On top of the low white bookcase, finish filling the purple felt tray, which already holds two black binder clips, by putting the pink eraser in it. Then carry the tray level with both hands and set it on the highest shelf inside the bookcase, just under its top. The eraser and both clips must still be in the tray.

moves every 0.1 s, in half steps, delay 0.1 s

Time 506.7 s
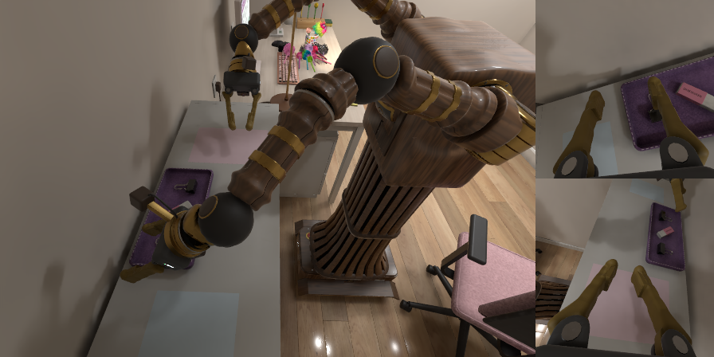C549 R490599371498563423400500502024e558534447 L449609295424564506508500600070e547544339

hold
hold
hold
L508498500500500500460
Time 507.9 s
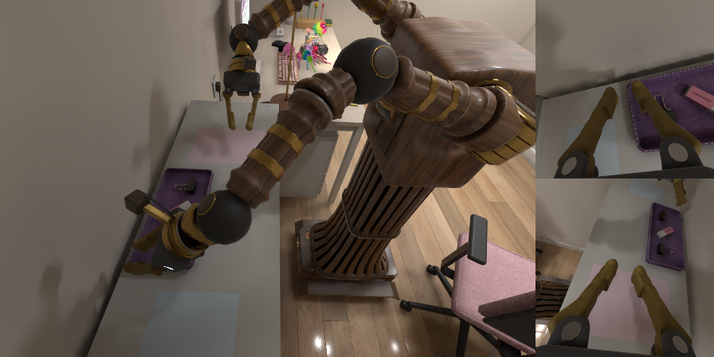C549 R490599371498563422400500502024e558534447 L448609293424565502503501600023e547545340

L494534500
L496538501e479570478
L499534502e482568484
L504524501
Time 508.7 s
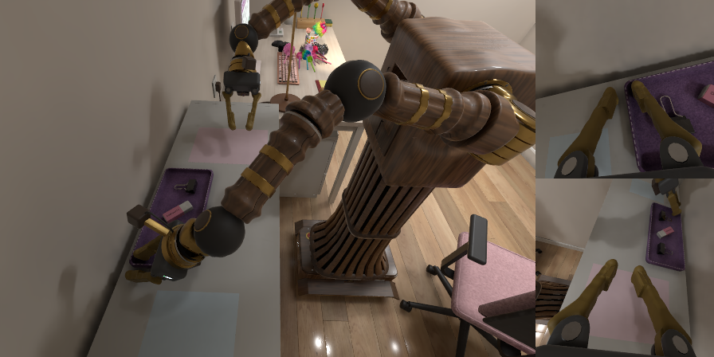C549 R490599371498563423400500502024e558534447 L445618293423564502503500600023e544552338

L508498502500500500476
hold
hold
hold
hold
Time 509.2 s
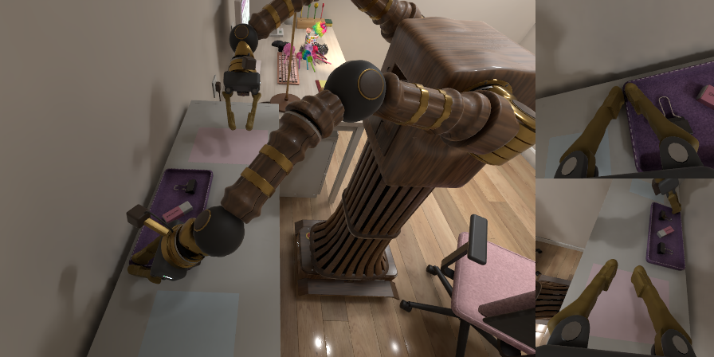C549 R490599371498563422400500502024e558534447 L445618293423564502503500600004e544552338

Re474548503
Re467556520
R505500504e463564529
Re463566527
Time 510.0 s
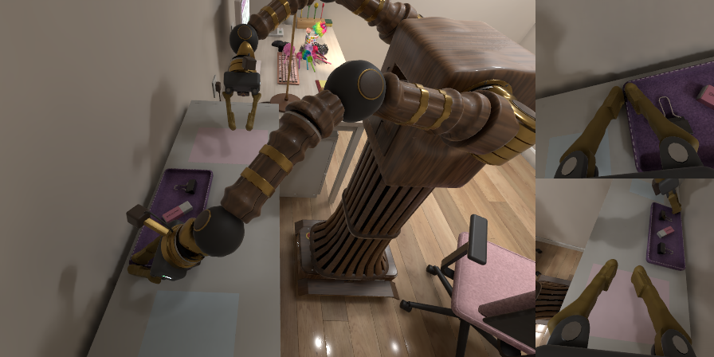C549 R490599371498563422400500502024e553540458 L445618293423564502503500600004e544552338

R506502493e474570497 L514498502
R504508478e478564469 L524498505
R504518457e481562441 L538498506
R506528435502500501500e484568415 L552498508
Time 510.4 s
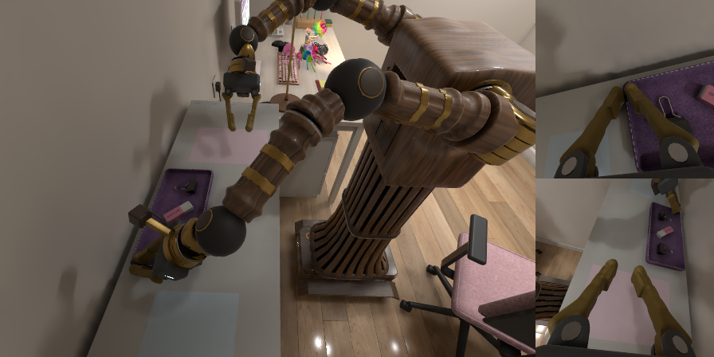C549 R489600370498563422400500503024e551547461 L446618293423564502502500600004e545551339

R505534423e488580401 L562498509
R506538421 L566500508
R506534433 L560498509
R510526449 L550498508
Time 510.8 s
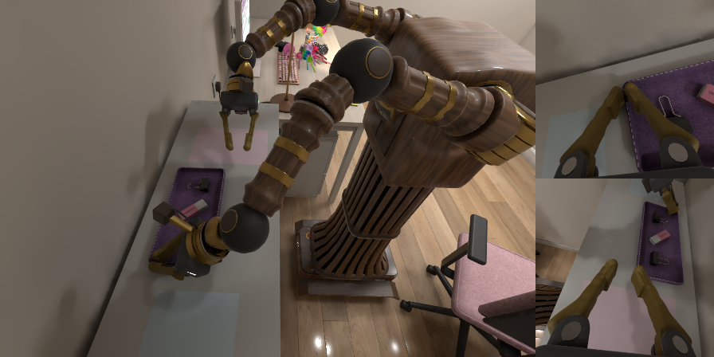C549 R489606357498564423400501502024e549554449 L455618295423564502502500600004e547545343

R513516468500500500500 L534498505
L519500505
R513500497 L510500503
R512498503
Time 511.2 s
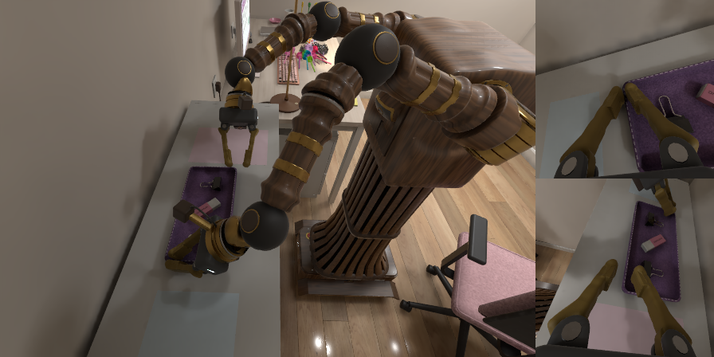C549 R489609349499564423400501502024e550559441 L461618295423564502503500600004e548542345

hold
hold
hold
hold
Re503532466
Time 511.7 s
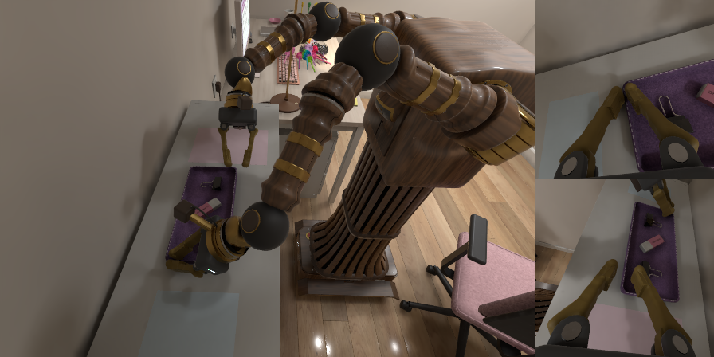C549 R488609349498564423400501503024e550559441 L461618295423564502503500600004e548542345

R514508502
R514516496500496500500
R510528493
R510532493499494502500
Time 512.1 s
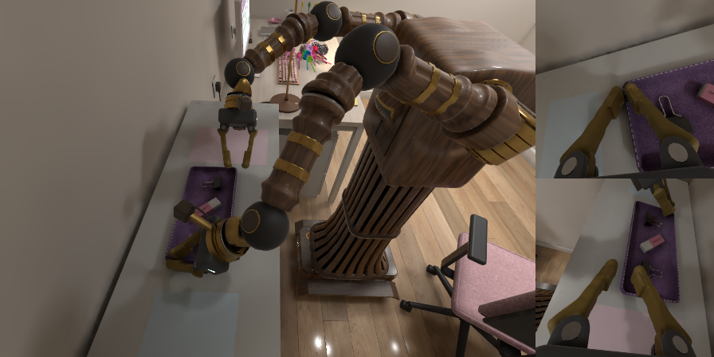C549 R488610349499564423400500502024e550559439 L461618295423564502503500600004e548542345

R514532496e506590462
R518526501e505580476
R516522511500504500500e502562484
R518514511e506544479
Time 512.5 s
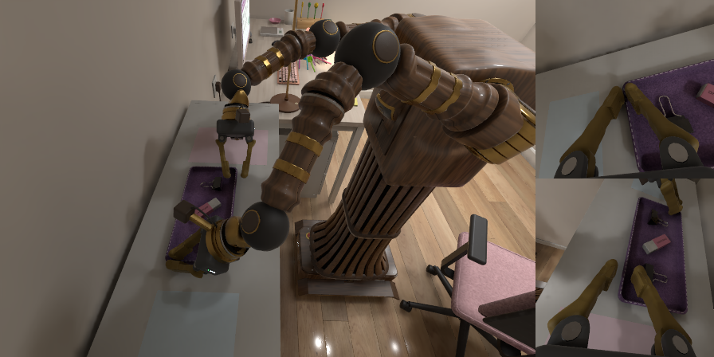C549 R487616346501563423400500499024e550569435 L461618295423564502503500600004e548541345

Re508532473
R521494508499500502500
hold
R518496509
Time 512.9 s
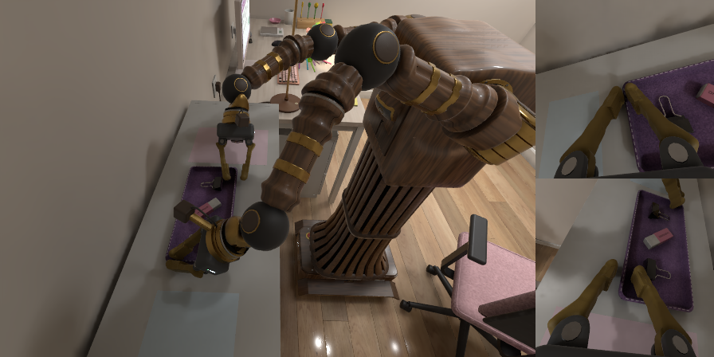C549 R487618346500563423400500500024e550570436 L461618295423564502503500600004e548542345

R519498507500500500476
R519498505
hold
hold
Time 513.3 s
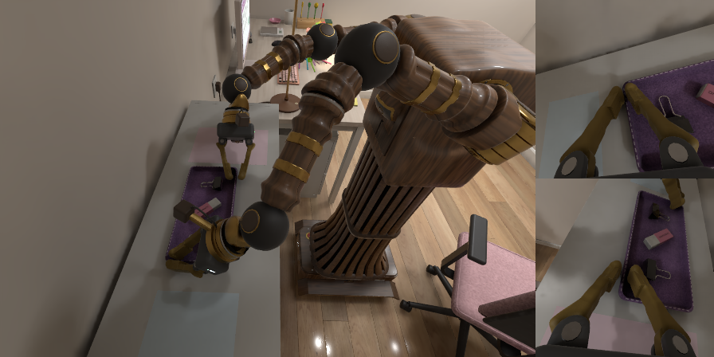C549 R487618346500563422400500500004e550570436 L461618295423564502503500600004e548542345

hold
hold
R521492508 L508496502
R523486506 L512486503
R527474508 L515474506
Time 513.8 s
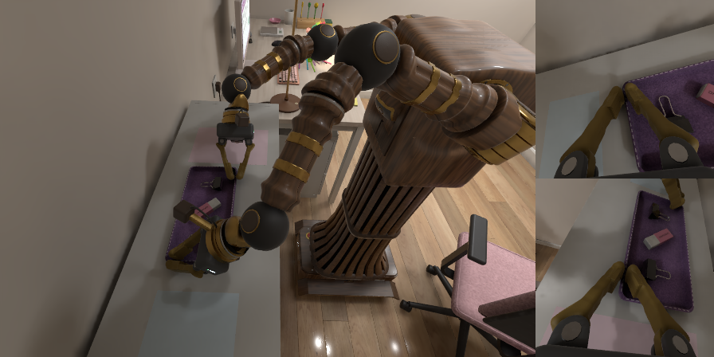C549 R487618346500563422400500500004e550571436 L461618295423564502502500600004e548542345

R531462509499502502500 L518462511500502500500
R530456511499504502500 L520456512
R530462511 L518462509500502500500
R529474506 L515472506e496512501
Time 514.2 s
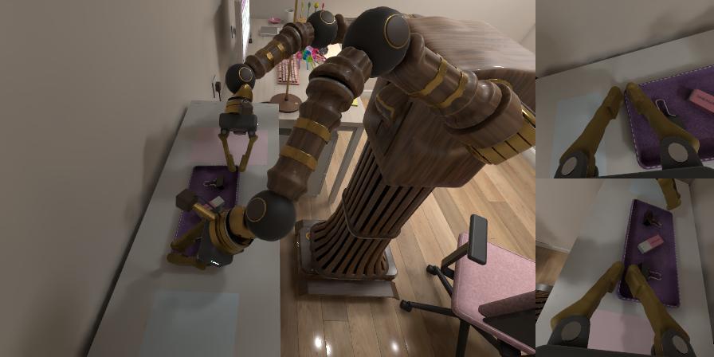C549 R489611347498563422400499502005e549564441 L464611297423564502503500600007e550537347

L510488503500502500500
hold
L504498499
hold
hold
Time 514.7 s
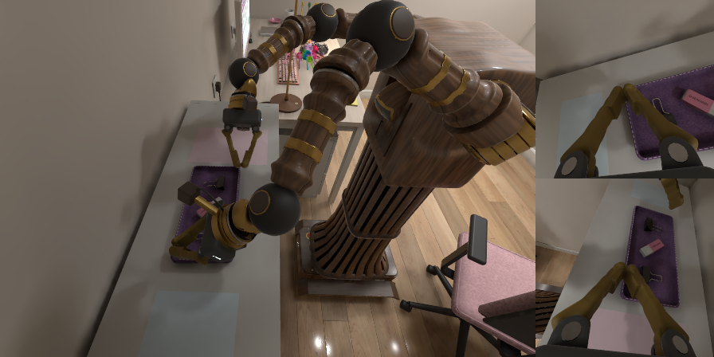C549 R491609348498563422400500502000e549561443 L464609297423564503504500600000e552535348

R510498503500500500524 L506500502500500500524
hold
hold
hold
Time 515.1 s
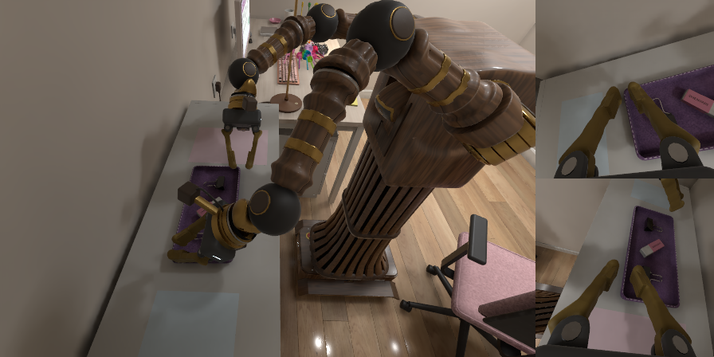C549 R491609348499563422400500502024e549561443 L464609297423564503504500600021e552535348

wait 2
R509502505 L504502499
R507514506 L505514495500496500500
R507526506502498501500 L506526493500494500500
R507536504502496501500 L506536493501494498500
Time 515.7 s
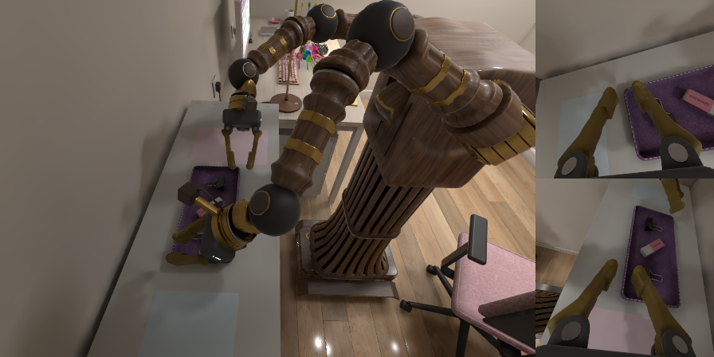C549 R491610348499563422400500502024e549561443 L464610297423564502504501600024e551536348

R510538503 L503538497501496498500
R512532501 L502532499
R514522502 L502524501
R514510502
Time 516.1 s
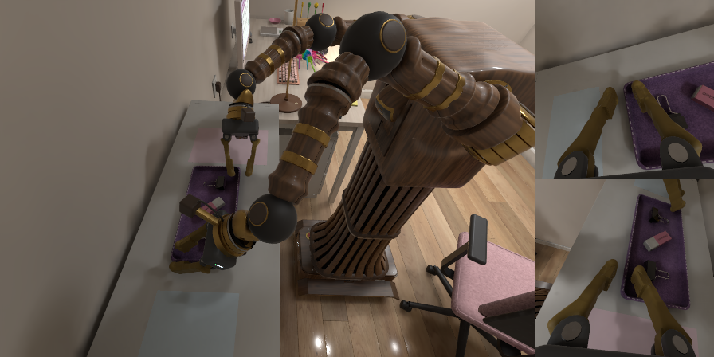C549 R490616348500563423400500500024e549566441 L464616296423564500500500600024e550539347

hold
hold
hold
hold
R515500504500498500476 L506500502500500500476
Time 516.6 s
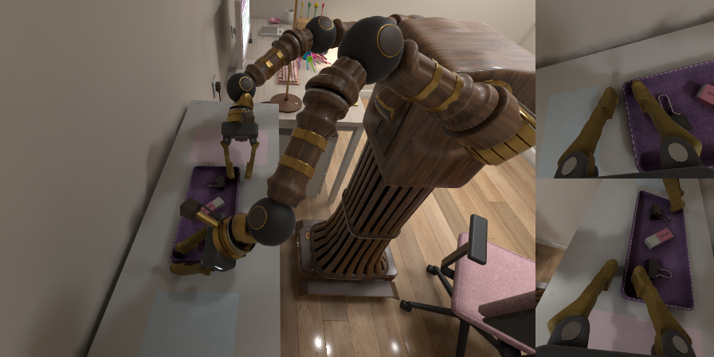C549 R490618347500563423400500500024e549567441 L464618296423564500500500600024e549540346

hold
hold
R518498503
L506498500
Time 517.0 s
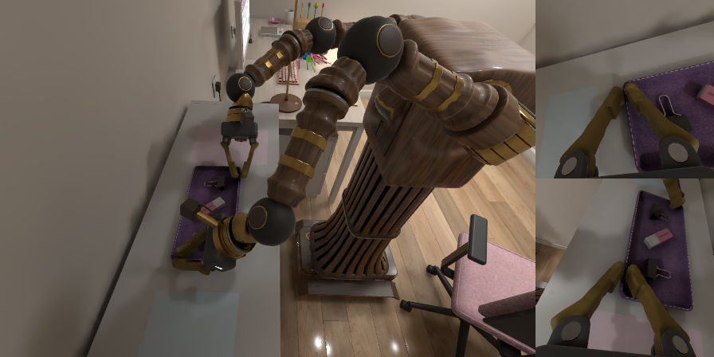C549 R489618348500563422400500500004e549568440 L464618296423564500500500600004e549540347

R518490503 L506490500
R516480502 L508480500e491518495
R518466503 L508468500e494512498
R517458505 L510458503
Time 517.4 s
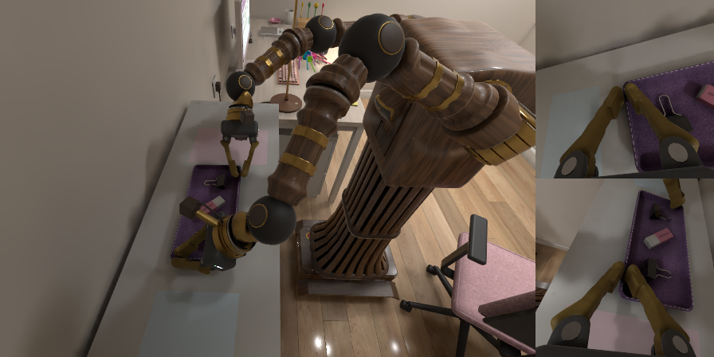C549 R490616347500563422400500500004e549567440 L464616296423564500500500600004e549539347

R517458505 L508460502
R518468503500500500500 L508466502
R518480503 L506480500
hold
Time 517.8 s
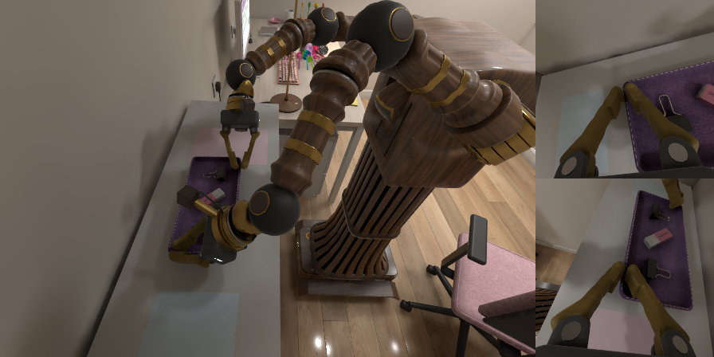C549 R490609348500563423400500500004e549562441 L465609296423564500500500600004e551536348

hold
hold
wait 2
R531498502 L525498501
R551496502499502502500 L548498501
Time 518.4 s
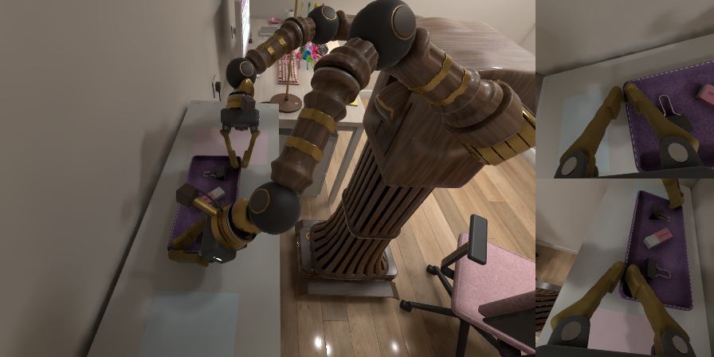C549 R490609347500563422400500500004e549561442 L465609296424564500500500600004e552535348

R581494500 L576496503e502498509
R601492501 L597494502500502500500e506492514
R615492499500502500500 L612496502500502500500e509488513
R618494500 L616496501e512484510
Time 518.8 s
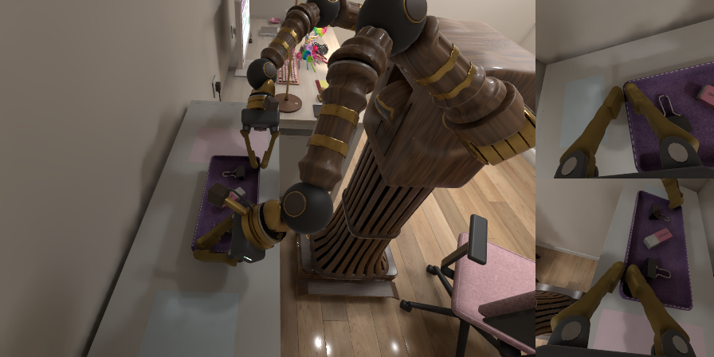C549 R504608347498563422400499502004e549553449 L478608296423564500501500600004e555531350

R623494499 L618496502500502500500e511486505
R625494500502500501500 L620496502e512486501
R625492500 L620496502500502500500e511488497
R623494497 L620498501500502500500e508488492
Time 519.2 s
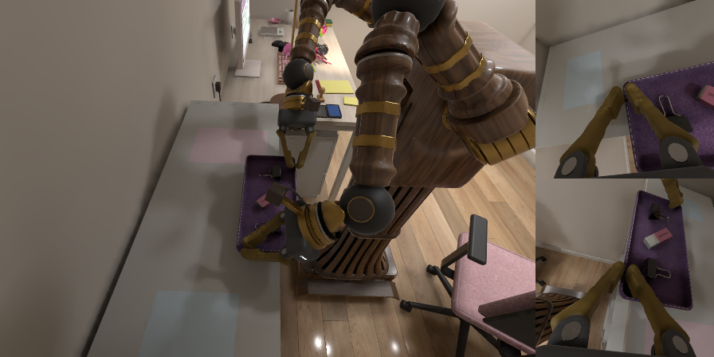C549 R525608347497563422400499503004e554540454 L498608296423564501502500600004e559525352

R619506496501500498500 L616510499e500498485
R611522498 L608526499501502498500e488510476
R580556497501500498500 L577560501e466538467
R546586498 L546590500e446566462
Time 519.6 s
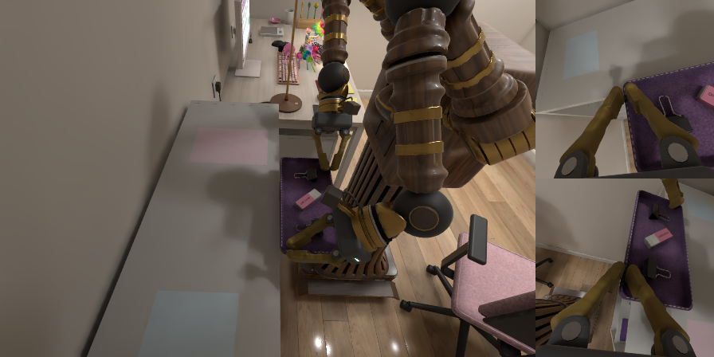C549 R545610347496563422400499504004e560530450 L518610296423564502503500600004e562521349

R519610499 L519612499e434592461
R506616500500500500500 L508618500e437600466
R503616503 L503618503e442606471
R502614507 L502616507e450608478
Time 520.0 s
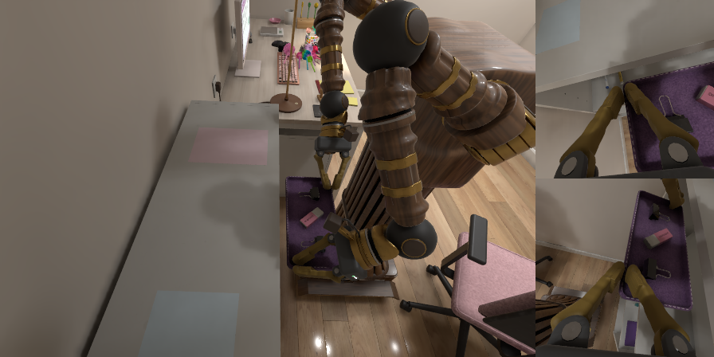C549 R548630347497563422400500504004e555540445 L521630296423564502503500600004e552534340

R497614510 L499616510e459608484
R494616513 L496616513e467606491
R494614515 L494616515e473604494
R494614515 L493614517e480606498
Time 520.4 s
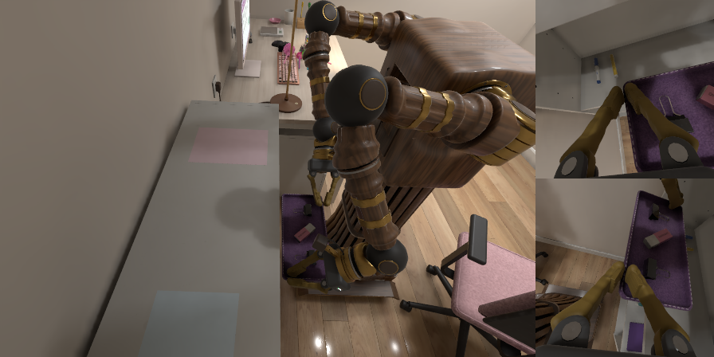C549 R547651349497563422400500504004e549559443 L520651298423564502503500600004e545552335

R494612515 L493612517e486600498
R491612516 L491614516e491602502
R479606515 L479608517
R467598516 L464600519500502500500
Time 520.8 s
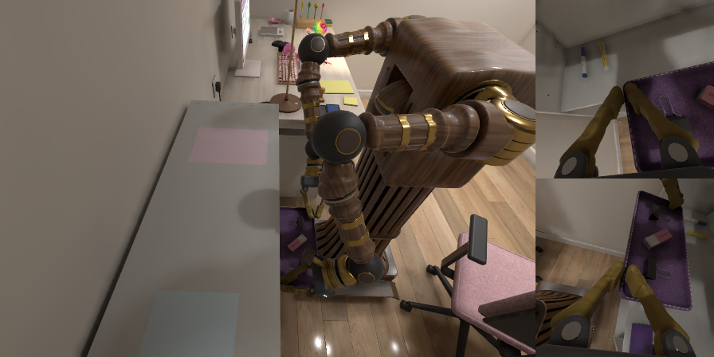C549 R545672352497563422400500504004e547580446 L517673301423564502503500600004e542571333

R446578516500504500500 L437580524500504500500e503564513
R431556516499508502500 L416560526500508500500e503548519
R417534514499510502500 L399536526500510500500e502532515
R411522512499510502500 L393522526500510500500e503526513
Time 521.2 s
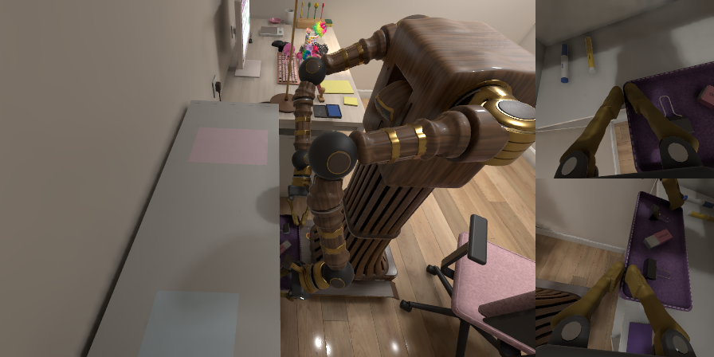C549 R534687355495563423400500506004e550600453 L505687305423564505506500600004e542584334

R407514511499510502500 L390514523500510500500e504524507
R411512513499512502500 L394512524501510498500e506532502
R424510512499510502500 L407510522500510500500
R439512510500508500500 L424512518500508500500
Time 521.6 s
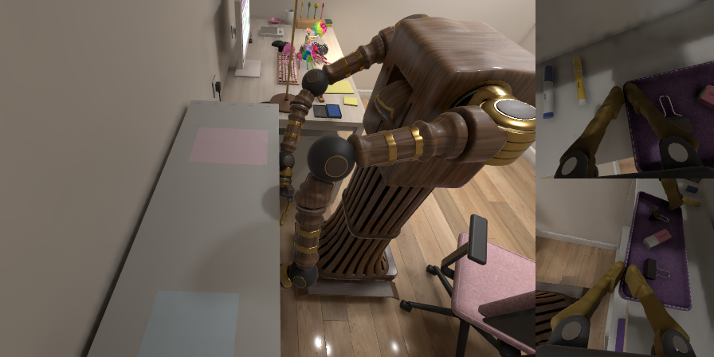C549 R517691357490563423401500512004e554611454 L485692309424564509512500599004e542587336

R462516508500506500500 L451516513500506500500
R484518506 L475520508
R499512502
L502504501
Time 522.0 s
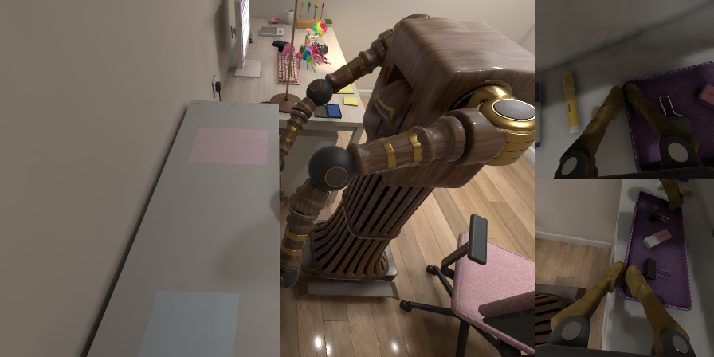C549 R509695358489563423401500515004e559617450 L476696311424564512515500599004e544593334

hold
hold
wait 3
L503494503
hold
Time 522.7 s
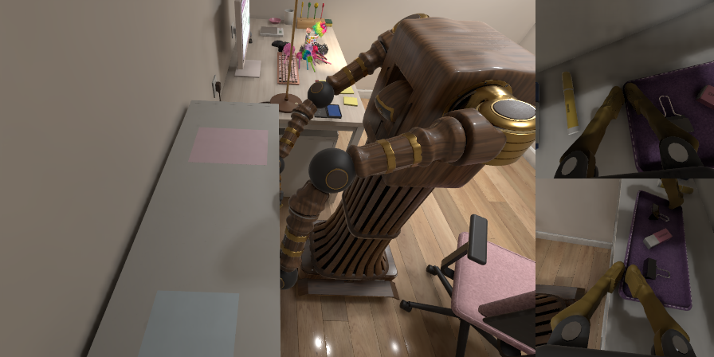C549 R509696358488563423401500515004e560619448 L476696311424564512515500599004e544594334

hold
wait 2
R510494503 L506502502
R510498503 L506506502
R510502503 L508508502
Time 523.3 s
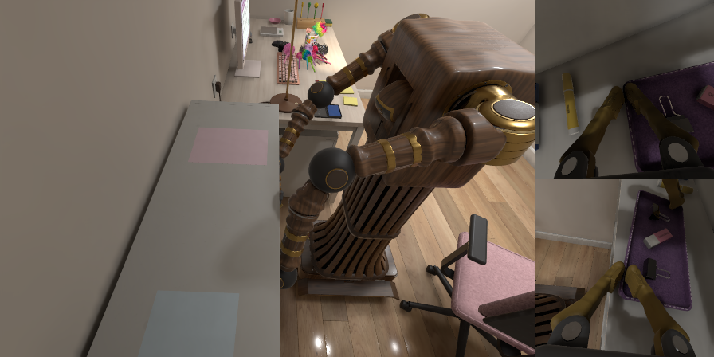C549 R509696358488563423401500515004e560619448 L476696311424564512515500599004e544594334

R509502505 L505508504
R509502505 L505508504
R509502505 L505510504
R509488505 L506496502
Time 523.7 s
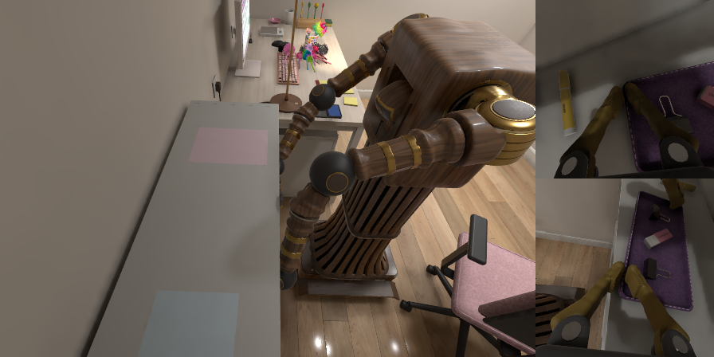C549 R509698358488562423401500515004e561620446 L476698311424564512515500599004e544596334

hold
hold
hold
R510490503
